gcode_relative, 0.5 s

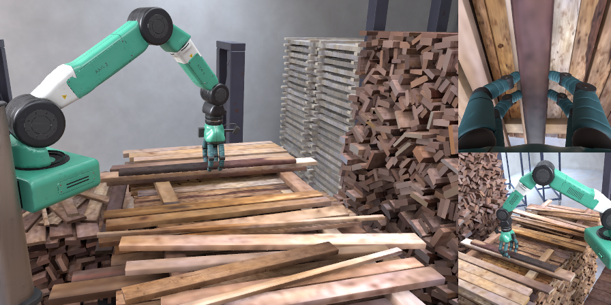R 578 -186 81, 4 5 -100, -70 -71 -6, 42, tips 18 -29 146, 18 29 146, -18 28 146, -18 -29 146. Camera -522 -881 542, 83 47 -31, 50 -86 2

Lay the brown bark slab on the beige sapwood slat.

G91 G1 X0.1 Y-0.4 Z-0.8 A0.0 B0.0 C0.0 S49.9
M100 (thumb) 0.0 -31.4 10.1
M100 (index) 0.0 40.7 16.4
M100 (middle) 0.0 40.7 16.4
M100 (ring) 0.0 -42.3 16.1
